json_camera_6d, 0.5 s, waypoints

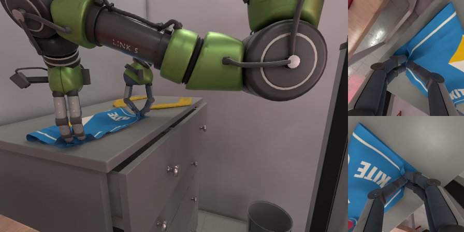R -109 -15 583, 1 97 24, 94 -9 32, 0, tips 0 -9 145, 12 5 146, -12 4 147. L -209 37 379, 2 97 24, -33 -22 92, 0, tips 0 10 146, 12 -7 147, -12 -6 147. Base. Camera 328, -2 -97 -24
{"right": {"position": [-0.109, -0.015, 0.583], "rotation": [-0.333, -0.222, 0.916, 0.943, -0.090, 0.321], "gripper": 0.000, "thumb": [0.000, -0.009, 0.145], "index": [0.012, 0.005, 0.146], "middle": [-0.012, 0.004, 0.147]}, "left": {"position": [-0.209, 0.037, 0.379], "rotation": [-0.943, 0.095, -0.319, -0.332, -0.223, 0.916], "gripper": 0.000, "thumb": [0.000, 0.010, 0.146], "index": [0.012, -0.007, 0.147], "middle": [-0.012, -0.006, 0.147]}, "base": [0.000, 0.000, 0.000]}

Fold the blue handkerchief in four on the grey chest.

{"right": {"position": [-0.109, -0.016, 0.583], "rotation": [-0.333, -0.221, 0.917, 0.943, -0.090, 0.321], "gripper": 0.031, "thumb": [0.000, -0.025, 0.146], "index": [0.012, 0.023, 0.146], "middle": [-0.012, 0.023, 0.147]}, "left": {"position": [-0.209, 0.037, 0.379], "rotation": [-0.943, 0.095, -0.319, -0.332, -0.223, 0.916], "gripper": 0.030, "thumb": [0.000, 0.024, 0.146], "index": [0.012, -0.023, 0.146], "middle": [-0.012, -0.023, 0.146]}, "base": [0.000, 0.000, 0.000]}
